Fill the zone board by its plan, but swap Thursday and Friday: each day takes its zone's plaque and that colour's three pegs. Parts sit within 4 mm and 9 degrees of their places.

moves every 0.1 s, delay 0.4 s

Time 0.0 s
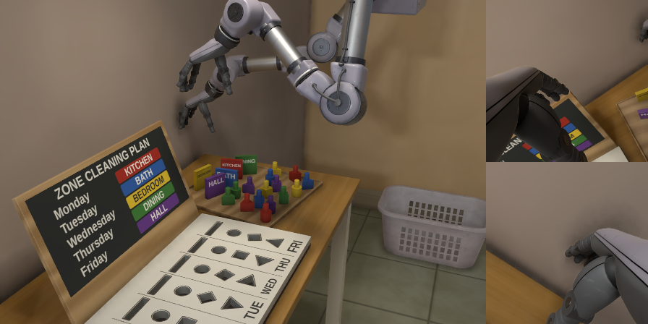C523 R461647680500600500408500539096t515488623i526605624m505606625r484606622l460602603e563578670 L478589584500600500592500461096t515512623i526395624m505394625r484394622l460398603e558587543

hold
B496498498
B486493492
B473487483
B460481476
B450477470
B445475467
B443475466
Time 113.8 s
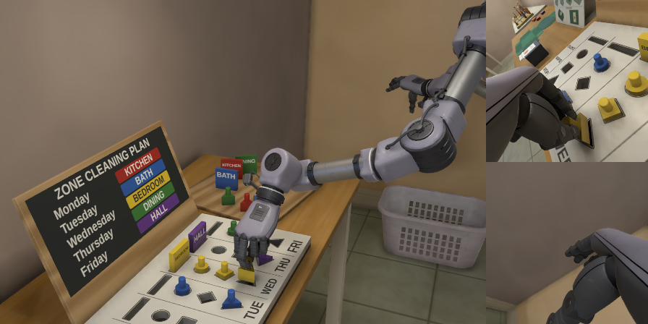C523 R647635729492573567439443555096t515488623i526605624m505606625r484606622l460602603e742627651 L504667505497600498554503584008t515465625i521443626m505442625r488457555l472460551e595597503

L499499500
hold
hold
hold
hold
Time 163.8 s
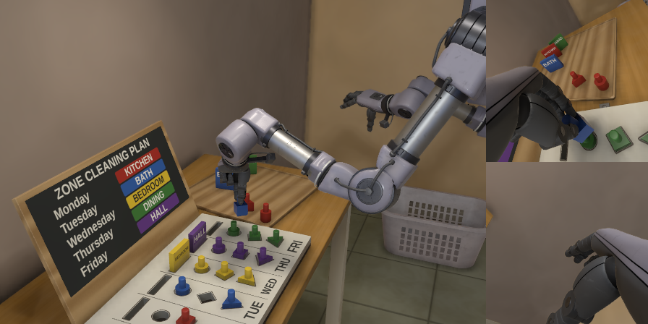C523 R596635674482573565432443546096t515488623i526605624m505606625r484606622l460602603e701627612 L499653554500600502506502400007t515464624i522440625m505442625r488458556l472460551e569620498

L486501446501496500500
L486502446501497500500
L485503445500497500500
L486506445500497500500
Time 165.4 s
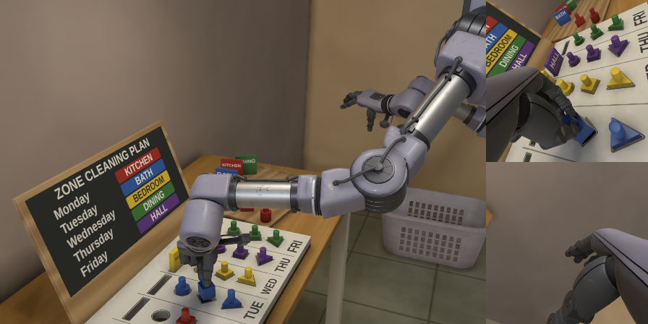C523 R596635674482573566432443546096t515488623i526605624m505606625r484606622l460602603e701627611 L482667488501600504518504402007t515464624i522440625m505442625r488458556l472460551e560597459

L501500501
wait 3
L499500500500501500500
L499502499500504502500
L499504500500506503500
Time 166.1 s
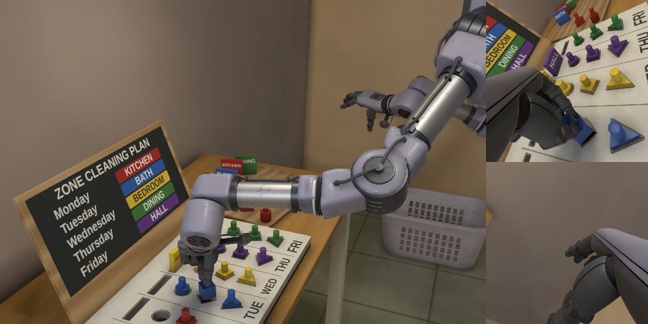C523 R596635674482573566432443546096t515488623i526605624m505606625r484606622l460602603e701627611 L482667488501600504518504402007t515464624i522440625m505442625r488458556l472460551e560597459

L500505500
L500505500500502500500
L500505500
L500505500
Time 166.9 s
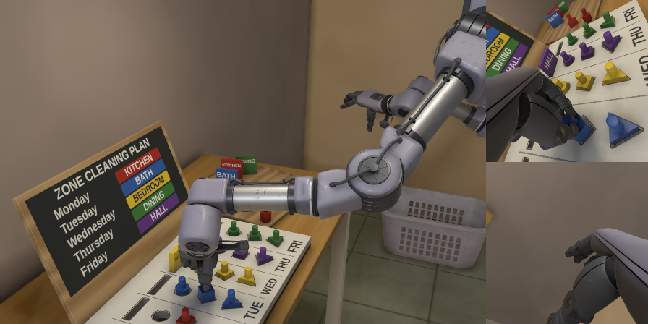C523 R596635674482573566432443546096t515488623i526605624m505606625r484606622l460602603e701627611 L482670488498600504512504401007t515464624i522440625m505442625r488458556l472460551e559598462

L500505500t500498500i500501500m500501500
L500503500t500501500i500499500m500499500
hold
L500501500t500500499i500499500m500499500
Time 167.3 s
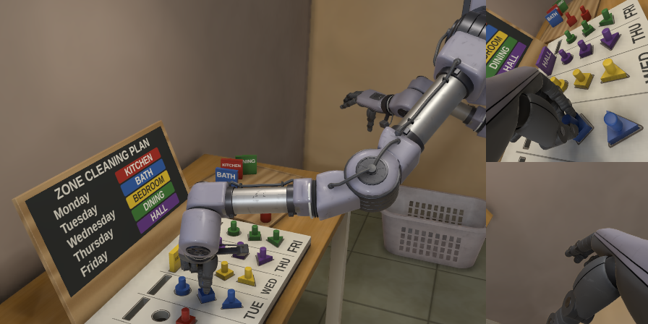C523 R596635674482573566432443546096t515488623i526605624m505606625r484606622l460602603e701627611 L482672488499600504512504401007t515464624i522440625m505442625r488458556l472460551e558599463

Lt500501500i500499500m500499500
Lt500504500i500496500m500496500
L500500500t500508500i501492500m500491499r500501504l500501503
Li501494500m500493500r500502506l501502505
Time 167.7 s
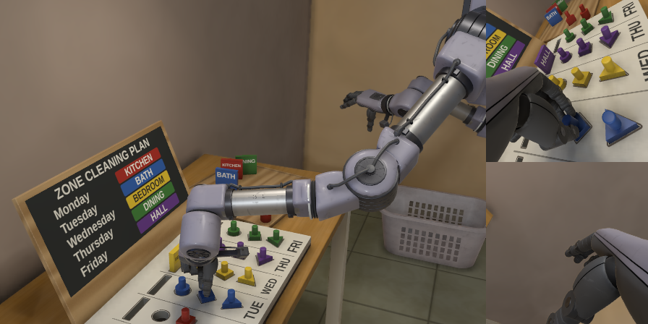C523 R596635674482573566432443546096t515488623i526605624m505606625r484606622l460602603e701627611 L482673488499600504512504401011t515466625i522438625m505441626r488458556l472460551e558600464

Lt500504500i500497500m500496500r500503507l501502506
Li500501500r500501506l500501505
L500496500i500502500r500500504l500501504
L500489500
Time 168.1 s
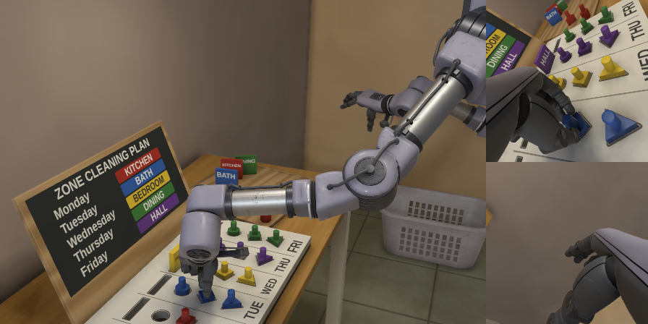C523 R596635674482573566432443546096t515488623i526605624m505606625r484606622l460602603e701627611 L482674488498600504512504401022t515471624i522433625m505435625r488458558l472460552e558600464

L500480504r500500501
L500473510500500501500r500500501
L501477524500501502500
L502488540500503503500
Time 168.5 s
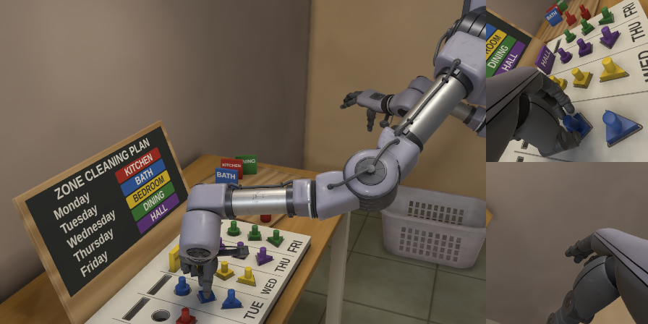C523 R596635674482573566432443546096t515488623i526605624m505606625r484606622l460602603e701627611 L482672488499600504512504401026t515473624i522433625m505433625r489460565l473462559e558599464

L503498551500504504500
L503500556499504505500
L503500554499504505500
L503500555499505506500
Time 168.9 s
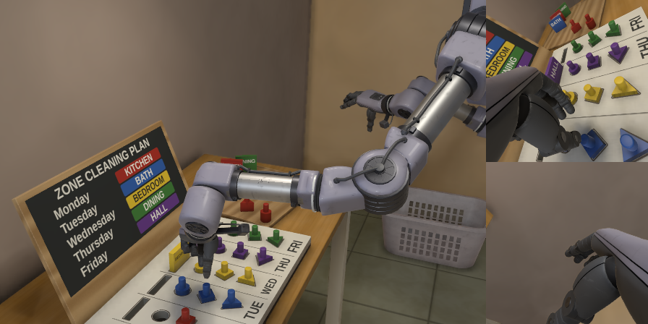C523 R596635674482573566432443546096t515488623i526605624m505606625r484606622l460602603e701627611 L482663495496600503511504401025t515473624i522433625m505433625r489460566l473463559e561598458

L503500556499506507500
L503500555499506507500
L504500555499506507500
L503500555500506507500
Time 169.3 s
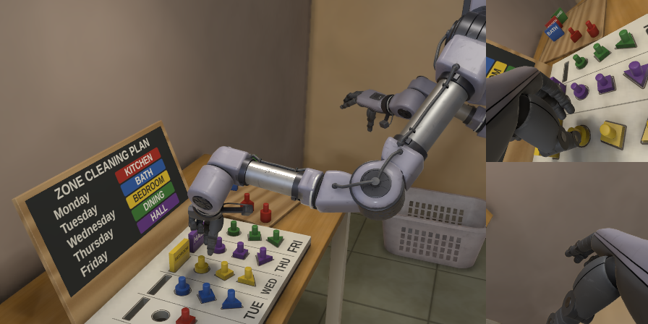C523 R596635674482573566432443546096t515488623i526605624m505606625r484606622l460602603e701627611 L483663517490599503504503400025t515473624i522433625m505433625r489460566l473463559e563606468

L503501555500506507500
L503501555500506507500
L503500554500505506500
L503500554500504505500
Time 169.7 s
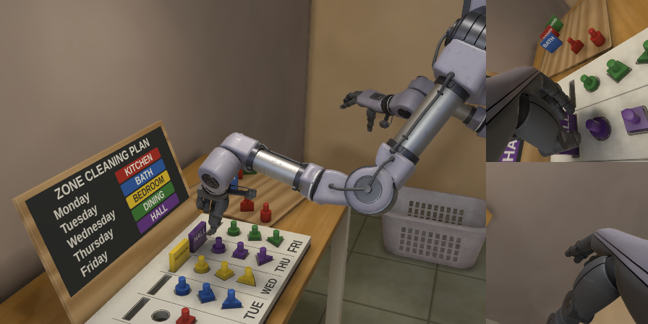C523 R596635674482573566432443546096t515488623i526605624m505606625r484606622l460602603e701627611 L484663541480598502495501400025t515473624i522433625m505433625r489460566l473463559e564615486

L503500550500503505500
L503500544500503504500
L502500533500503503500
L501500522
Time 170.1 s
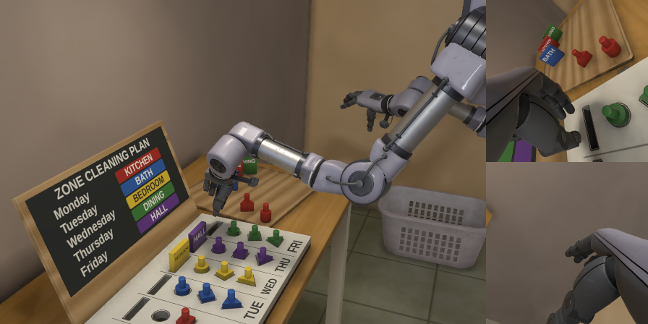C523 R596635674482573566432443546096t515488623i526605624m505606625r484606622l460602603e701627611 L484663564471596504487501401025t515473624i522433625m505433625r489460566l473463559e566618506

L500500511
L501500504
hold
hold
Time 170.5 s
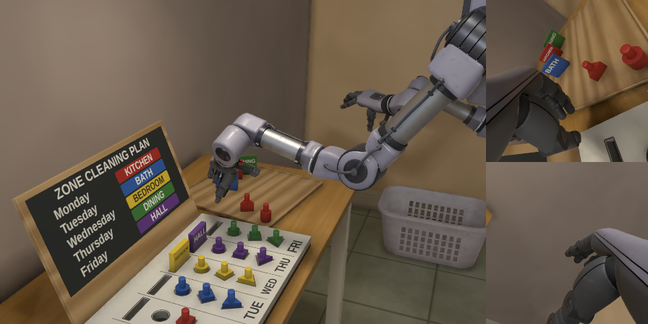C523 R596635675482573566432443546096t515488623i526605624m505606625r484606622l460602603e701627611 L485663581467594506483500401025t515473624i522433625m505433625r489460566l473463559e567617522

hold
hold
hold
L499501499
hold
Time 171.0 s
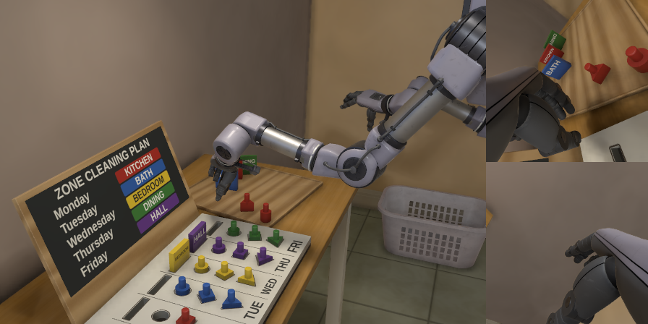C523 R596635674482573566432443546096t515488623i526605624m505606625r484606622l460602603e701627611 L485663583467594506483500401025t515473624i522433625m505433625r489460566l473463559e568616524

hold
L500499500500500501500
hold
B501498499
B508493492
B519483481
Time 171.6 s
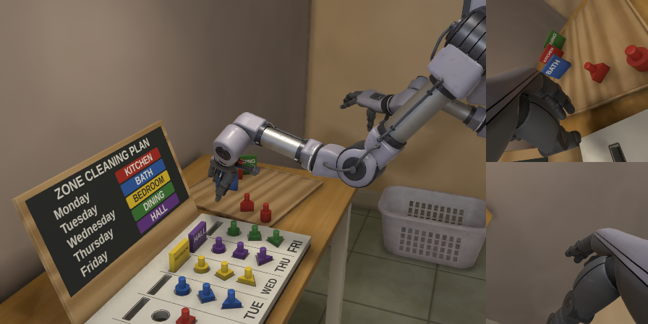C523 R596635674482573566432443546096t515488623i526605624m505606625r484606622l460602603e701627611 L485663582467594506483500401025t515473624i522433625m505433625r489460566l473463559e567616524

B530472470
B537465463
B540462460
B536467465
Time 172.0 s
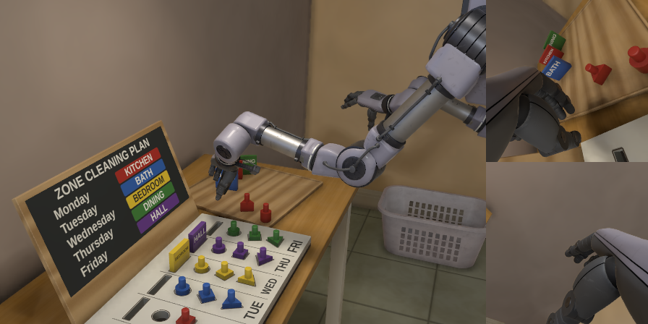C523 R598636677483574566433443547096t515488623i526605624m505606625r484606622l460602603e701627612 L485663586466594506482500402025t515473624i522433625m505433625r489460566l473463559e567616526

B528475472
L500501497 B516486484
hold
hold
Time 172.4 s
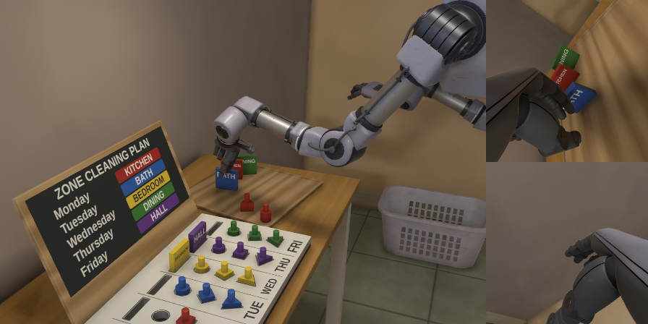C523 R608635704490573567438443553096t515488623i526605624m505606625r484606622l460602603e704627626 L487663626467594510472500404025t515473624i522433625m505433625r489460566l473463559e562616554

hold
hold
hold
hold
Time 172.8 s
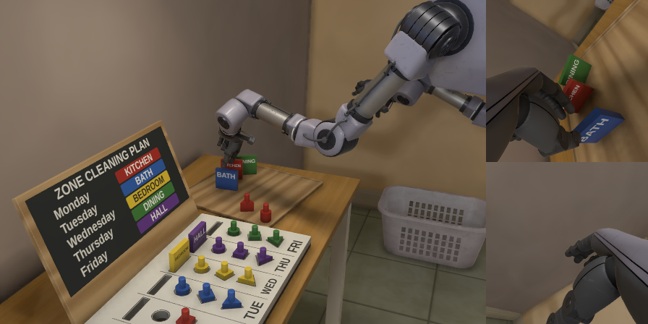C523 R612635713493573567440443556096t515488623i526605624m505606625r484606622l460602603e706627634 L488663640467594511468500405025t515473624i522433625m505433625r489460566l473463559e560616569

hold
L500506501
L501512502
L501516502
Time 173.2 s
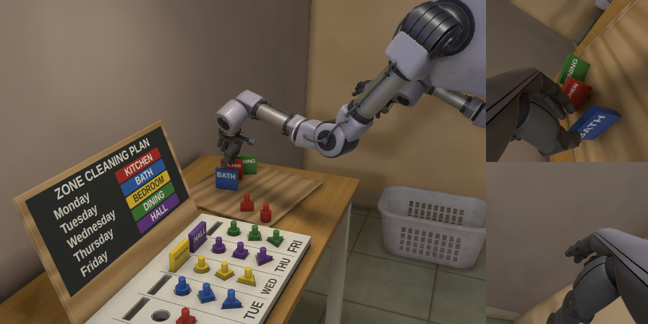C523 R612635712493573568440443556096t515488623i526605624m505606625r484606622l460602603e706627633 L488663639467594511468500405025t515473624i522433625m505433625r489460566l473463559e560616568

L501515502t500498500i500501500m500502500
L500513501t500495500i500504500m500505500
L500510500i500504500m500505500
L500507500t500495500i500505500m500505500
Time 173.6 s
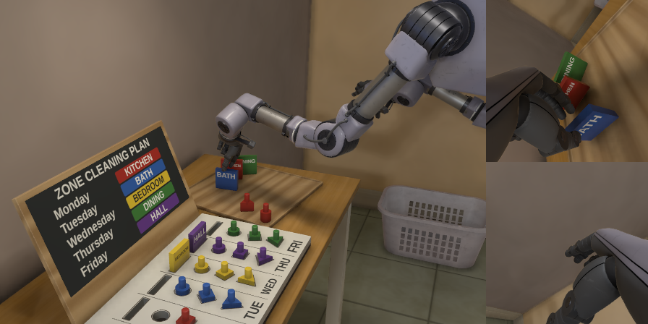C523 R612635713493573568440443556096t515488623i526605624m505606625r484606622l460602603e706627634 L488666640468594511468500405025t515473624i522433625m505433625r489460566l473463559e560616569

L500504500t500496500i500505500m500505500
Lt500496500i500505500m500505500
Lt500496500i500505500m500506500
Lt501500500m500501500
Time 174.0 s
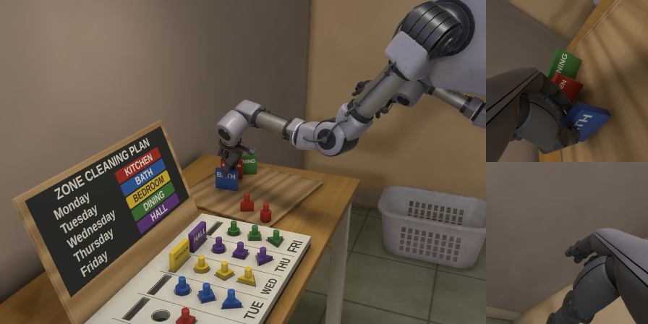C523 R612635713493573568440443556096t515488623i526605624m505606625r484606622l460602603e706627634 L488671640467594511468500405017t515469624i522437625m505437625r489460566l473463559e560616570

Lt501492498i500503499m500503498r500500499
Lt502484494i500506497m500506496r500500497l500500498
Lt502478491i499508496m500509495
L500499500t502480492i499509496r500500497l500500497
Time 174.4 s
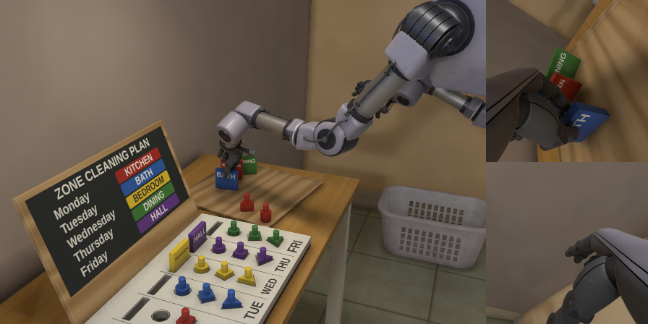C523 R612635713493573568440443556096t515488623i526605624m505606625r484606622l460602603e706627634 L488672640467594511468500405010t515467625i521441626m505442626r489460566l473463559e560616570

L500492500t502481493i499511496m500510495r500500497
L499483498500499500500m500510496l500500498
L497471491500496500500r500500497l500500498
L495463482500493500500
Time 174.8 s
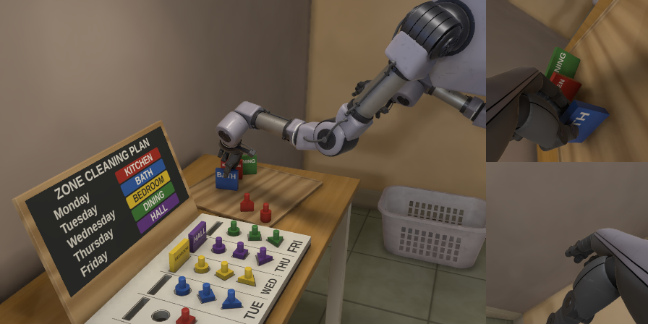C523 R612635713493573568440443556096t515488623i526605624m505606625r484606622l460602603e706627634 L488672640467594511468500405008t515464624i521441625m505442625r489460563l473463557e560616570

L493463469500488500500r500499497l500499498
L490471460500484500500
L489481457500481499500
L489488459499480499500r500499498l500499498
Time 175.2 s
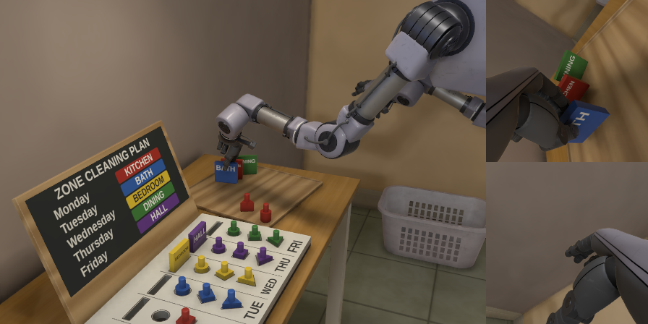C523 R612635713493573568440443556096t515488623i526605624m505606625r484606622l460602603e706627634 L488663638467594510472500404007t515464624i521441625m505442625r489460560l473463555e561617568

L490493460499480500500
L491496462499481500500
L490498463500480500500
L489498464500480501500t501481493r500499500l500499499
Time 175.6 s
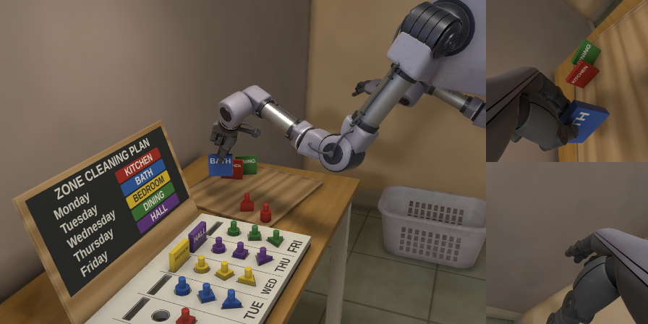C523 R612635713493573567440443556096t515488623i526605624m505606625r484606622l460602603e706627634 L484652621466594502495500400007t515464624i521442625m505442625r488459557l473462553e562621555

L490499464499480501500
L491500464499481500500
L490500461499480500500
L489500459499480500500
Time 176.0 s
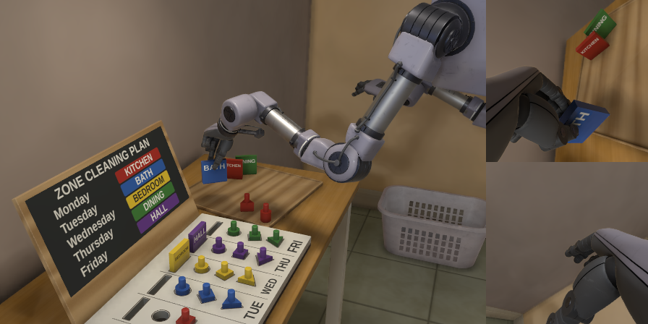C523 R612635713493573567440443556096t515488623i526605624m505606625r484606622l460602603e706627634 L480650604467594492524500403007t515464624i521442625m505442625r488458556l473461552e563623542

L488500457500480500500
L487500453500481500500
L486500449499482500500
L486500447499482500500
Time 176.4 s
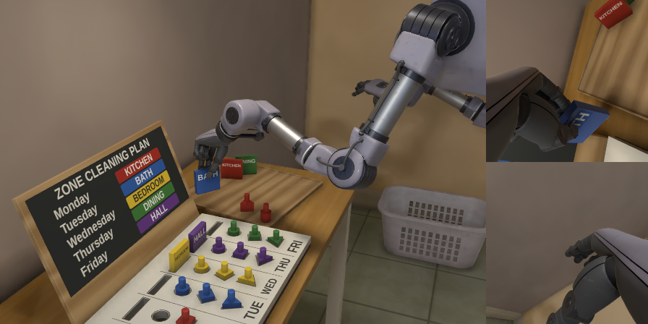C523 R612635713493573567440443556096t515488623i526605624m505606625r484606622l460602603e706627634 L476650588471594482551499414007t514464624i521442625m505442625r488457556l472460551e564623531

L485500446500484500500
L486500445500486500500
L486499445499489500500
L486499445499490500500
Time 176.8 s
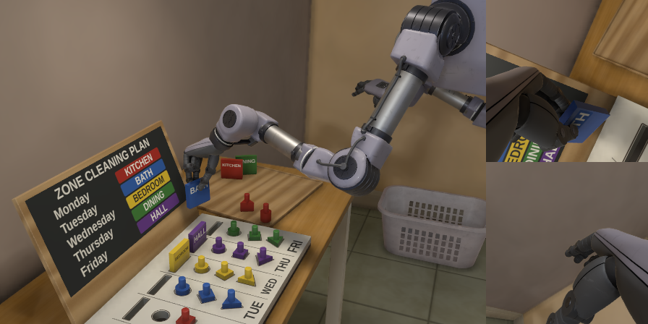C523 R612635713493573567440443556096t515488623i526605624m505606625r484606622l460602603e706627634 L470650567477594474572498431007t514464624i521442625m505442625r488457556l472460551e562618516

L485500445500491500500
L485500445500492500500
L486500444500494500500
L486499445500495500500
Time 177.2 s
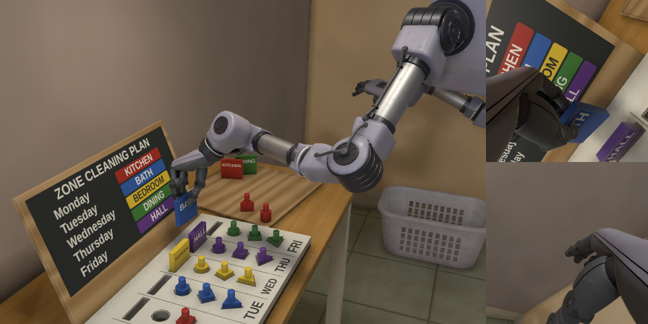C523 R612635713493573567440443556096t515488623i526605624m505606625r484606622l460602603e706627634 L465650544483594470584498446007t514464624i521442625m505442625r488457556l472460551e558606497

L487499450500496500500
L488500457500497500500
L491505466500498500500
L494512475500498500500
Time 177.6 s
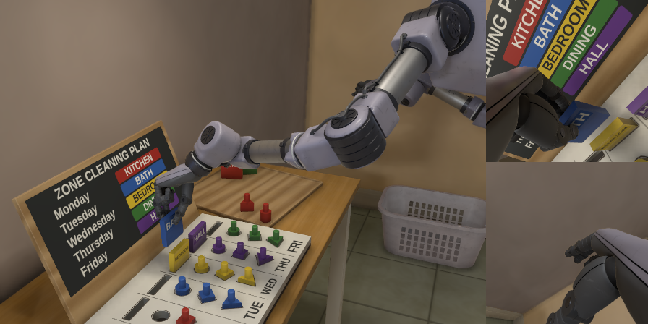C523 R612635713493573567440443556096t515488623i526605624m505606625r484606622l460602603e706627634 L459651520487594468589498455007t514464624i521442625m505442625r488457556l472460551e553586482

L497524486
L499533494
L501530501
L501521501
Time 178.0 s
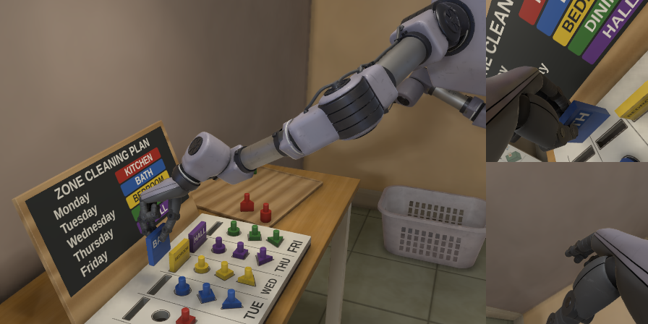C523 R612635712493573567440443556096t515488623i526605624m505606625r484606622l460602603e706627634 L454652503488594468591498459007t514464624i521442625m505442625r488457556l472460551e549570477

L500509500
hold
hold
hold
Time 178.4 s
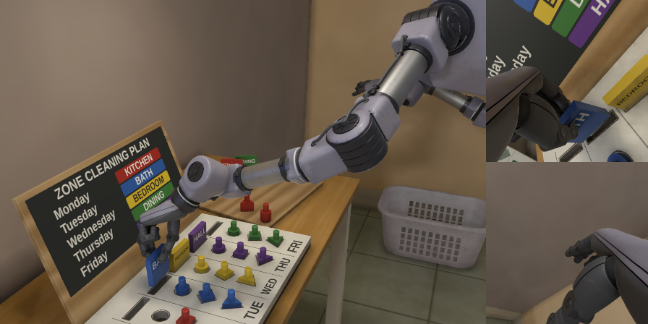C523 R612635713493573568440443556096t515488623i526605624m505606625r484606622l460602603e706627634 L454664501489594468592498460007t514464624i521442625m505442625r488457556l472460551e554588483

hold
hold
L499499499
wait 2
Lt503482494m500511495
hold
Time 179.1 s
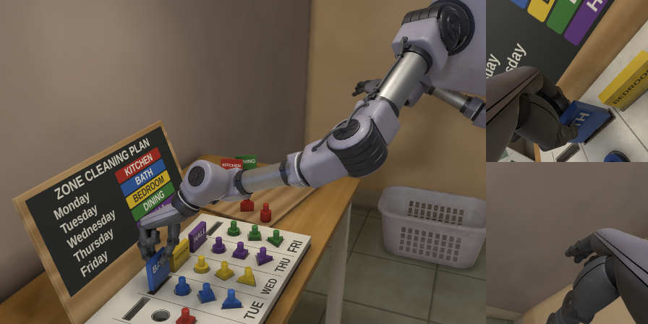C523 R612635713493573568440443556096t515488623i526605624m505606625r484606622l460602603e706627634 L454665501488594468591498460007t514464624i521442625m505442625r488457556l472460551e555591484

L500500500
L501502499500501503500
L504504499500502506500
L504506500500502505500
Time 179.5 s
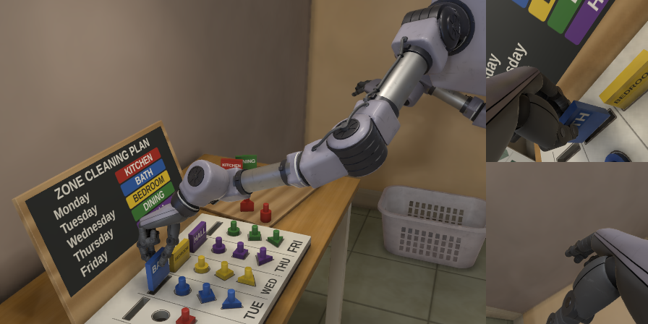C523 R612635713493573568440443556096t515488623i526605624m505606625r484606622l460602603e706627634 L454665501488594468591498460008t515465624i521442625m505443625r488457556l472460551e555591484

L502506500
L500505501
L500505500
L500505500t501481493i499509497m500509495
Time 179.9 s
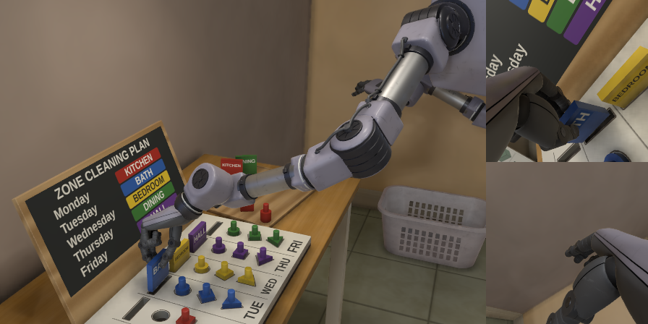C523 R612635713493573568440443556096t515488623i526605624m505606625r484606622l460602603e706627634 L454666501483593468591502458008t515465624i521442625m505443625r488457556l472460551e556591483

L500505500
L500505500
L500505500t502484494i499508497m500508496
L499505500t501493498i500503499m500504499
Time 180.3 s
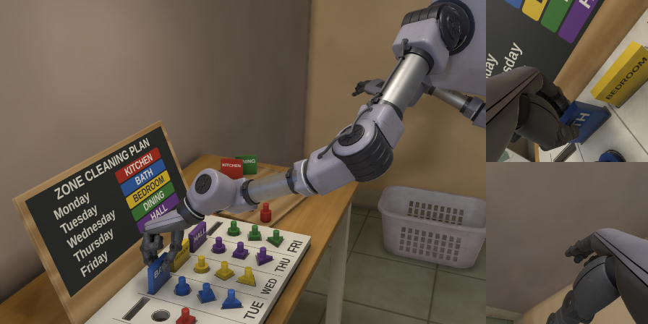C523 R612635713493573568440443556096t515488623i526605624m505606625r484606622l460602603e706627634 L455668501482593468591503458008t515465624i521442625m505443625r488457556l472460551e558593484

L499505500t500501500i500499500m500500501
L500504500m500499500
Lt500501500
Li500499500m500499499
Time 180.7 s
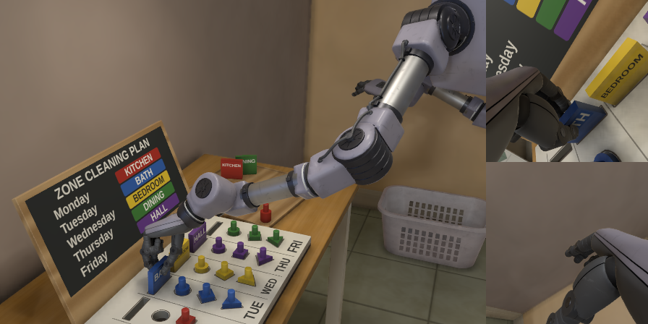C523 R612635713493573568440443556096t515488623i526605624m505606625r484606622l460602603e706627634 L455670501482593468591503458008t515465624i521442625m505443625r488457556l472460551e558596486

Lt500502500i500498500m500498500
Lt500506500i501493500m500493500r500501502l500501502
Lt500507500m500493500r500501505l500501504
Lt500504500r500501505l501502505
Lr500501505l500502505
